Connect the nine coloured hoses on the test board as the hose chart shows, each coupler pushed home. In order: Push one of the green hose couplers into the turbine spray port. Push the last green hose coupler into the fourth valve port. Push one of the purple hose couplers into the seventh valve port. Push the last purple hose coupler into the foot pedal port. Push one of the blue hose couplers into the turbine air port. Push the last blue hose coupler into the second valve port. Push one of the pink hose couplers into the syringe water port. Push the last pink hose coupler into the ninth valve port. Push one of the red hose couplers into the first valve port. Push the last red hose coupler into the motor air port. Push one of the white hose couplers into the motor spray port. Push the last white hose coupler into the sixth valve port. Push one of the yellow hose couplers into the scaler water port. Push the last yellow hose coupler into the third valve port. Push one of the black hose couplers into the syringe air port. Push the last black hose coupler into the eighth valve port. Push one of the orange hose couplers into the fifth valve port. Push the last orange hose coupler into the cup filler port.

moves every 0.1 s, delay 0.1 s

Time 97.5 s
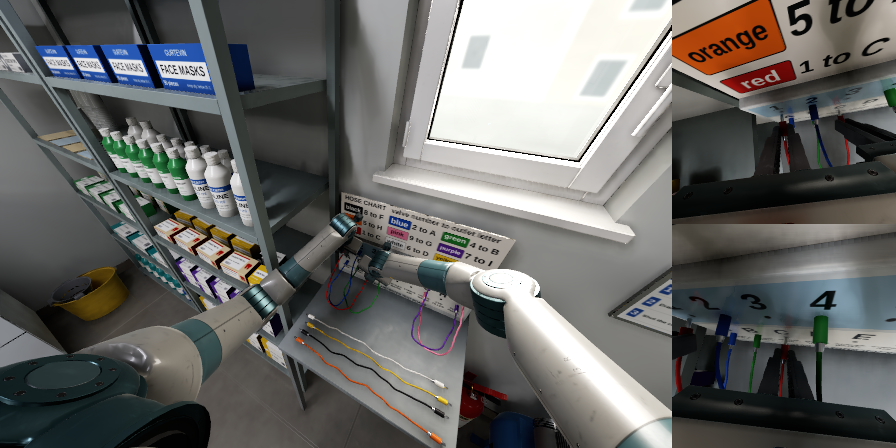C538 R534692406496586550583531454012e578592309 L508670419505589546585521452013e446632330

R503498504 L504498504
R505498504 L504498504
R505498505501501500500 L505498505
R506498506 L505497506
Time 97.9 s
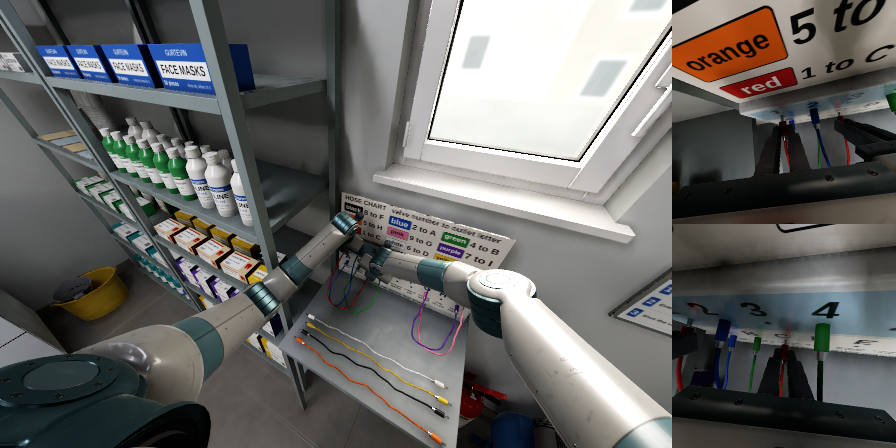C538 R535692407496587550583530454012e577592309 L509670421504589546585520452013e448631331

R506498506 L505497506
R507498506 L505497507
R507498508 L506497508
R508498510 L507497509
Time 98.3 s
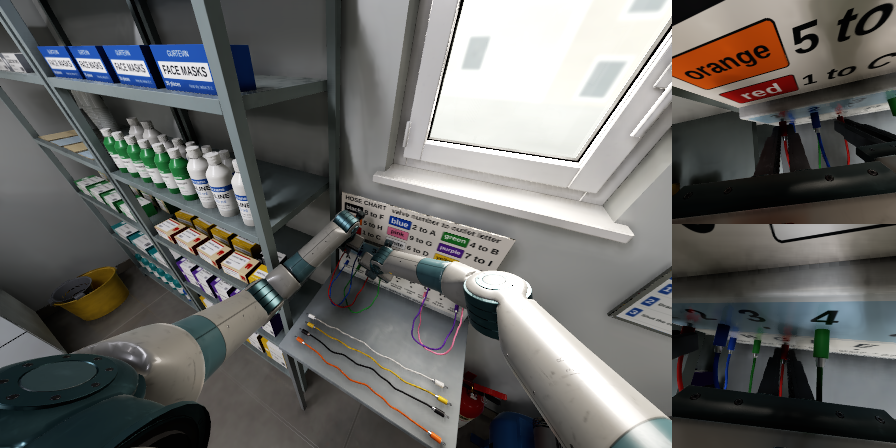C538 R536692409495587549583531454012e575593310 L511670423504589545585520452013e450629333

R508498510 L507497509
hold
R501500499500500500500 L501500499500500500500
hold
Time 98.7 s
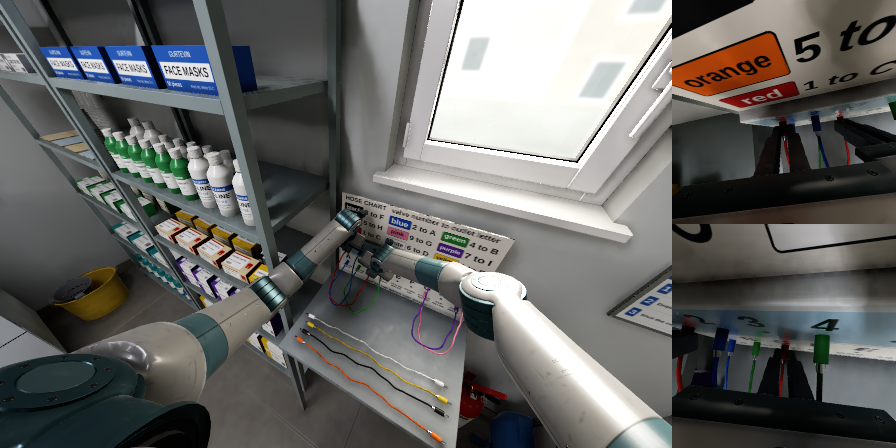C538 R536692411495587549583530454012e574594311 L511670425503590544585521452013e453628335

hold
R502500500
hold
hold
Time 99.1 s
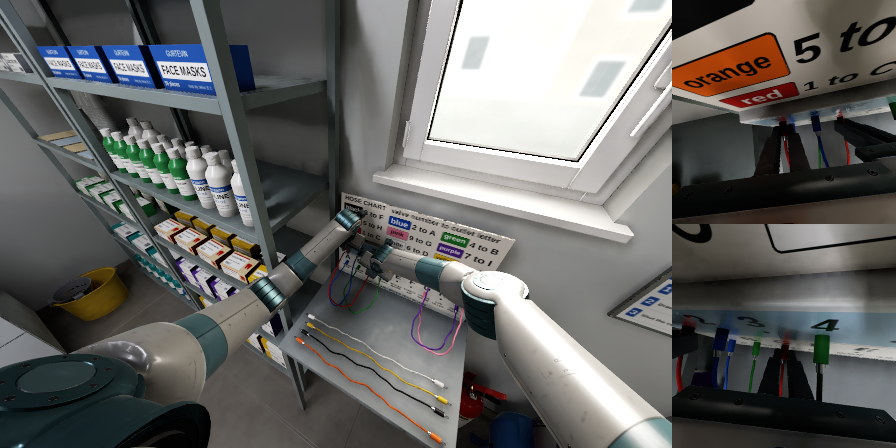C538 R536692410495587548583530454012e574593310 L511670424503590544585521452013e452628334

R501500498 L500500497
R500500495 L499500496
L499500495
hold
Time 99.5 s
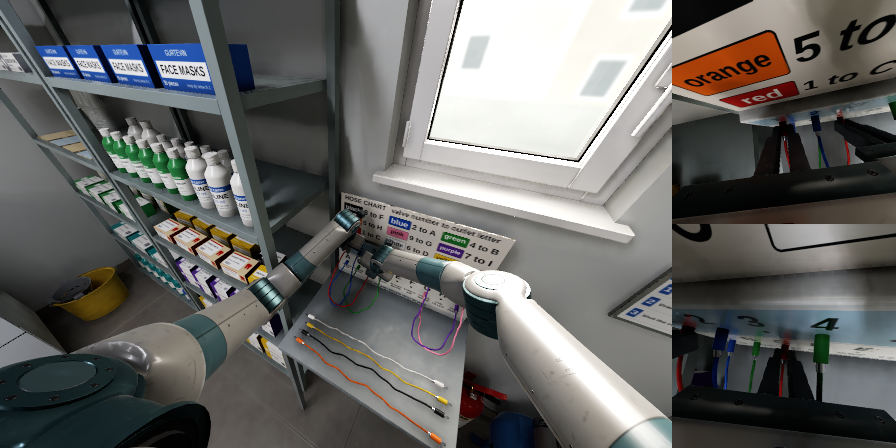C538 R536692409495587549583531454012e575593309 L510670423504589545585520452013e451629332

hold
R500498497500500500500 L500498498500500500500
hold
hold
hold
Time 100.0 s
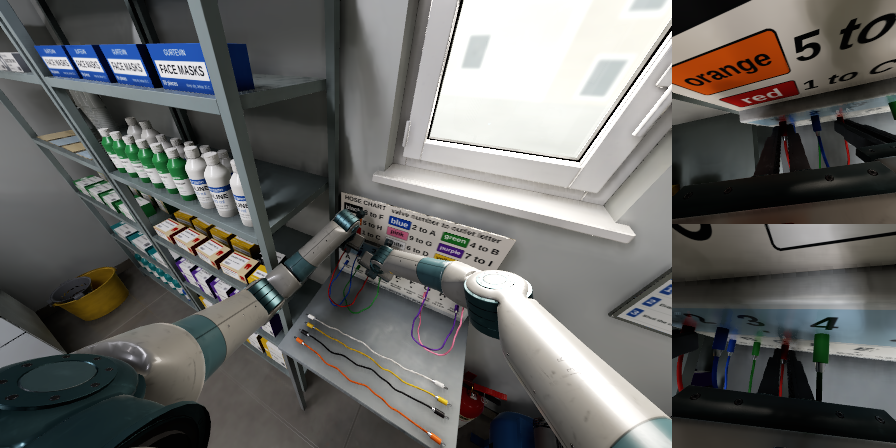C538 R535692409495587549583531454012e575593309 L510670423504589545585520452013e450629332

R500498497 L500498498
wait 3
R500498497500500500515 L500498498500500500514
R500498497500500500506 L500498498500500500506
hold
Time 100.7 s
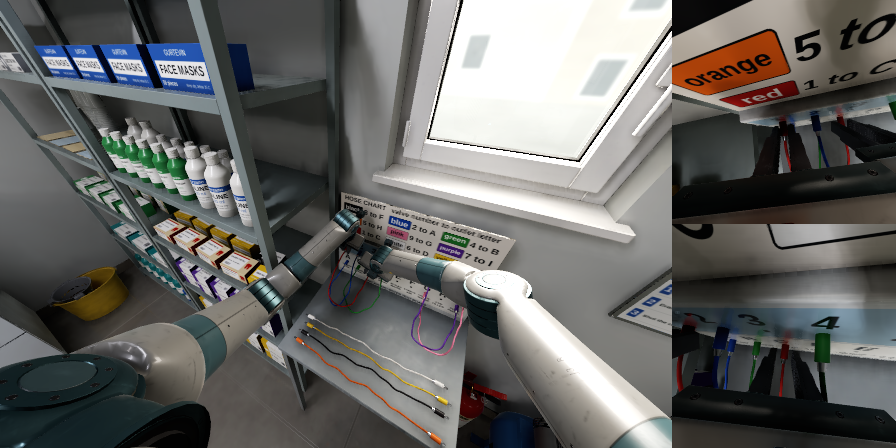C538 R535692409495587549583531454027e575593309 L510670423504589545585520452027e450629332

hold
hold
R501495495 L500498497
R500490489 L499497494
